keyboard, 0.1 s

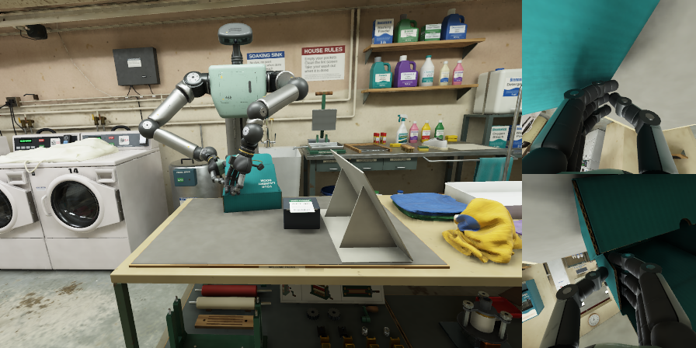R -161 289 1073, 44 37 -82, 90 -25 37, 1, tips 0 -10 145, 23 9 147, 0 9 148, -23 9 148. L -120 298 958, -37 93 -2, 41 15 -90, 0, tips 0 9 145, 23 4 143, 0 -6 147, -23 -2 146. Base. Camera 1222, -1 24 97, 100 4 0

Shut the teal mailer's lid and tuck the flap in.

R> z2 thumb 0 -2 0 index 0 1 0 middle 0 2 0 ring 0 2 0
